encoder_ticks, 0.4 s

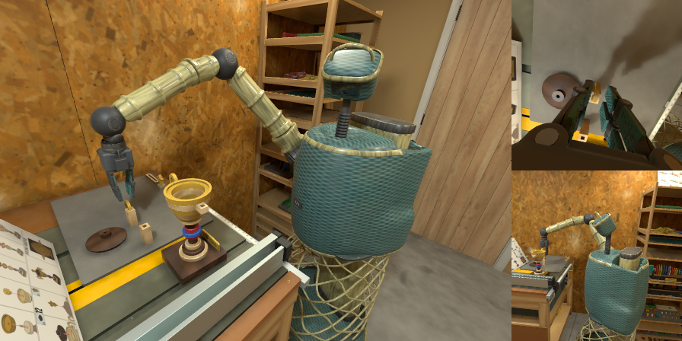R joints 141 13 30 86 -31 -66 99, 811 -99 1007, 0 0 -100, -92 -39 0, 24. Torso joints 475. Base. Camera 657 668 1401, -34 -84 -41, -93 36 4
3655,2194,2394,3029,1698,1295,3170,24,475,0,0,2048

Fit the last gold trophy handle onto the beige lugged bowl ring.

3648,2194,2392,3038,1692,1310,3157,24,475,0,0,2048
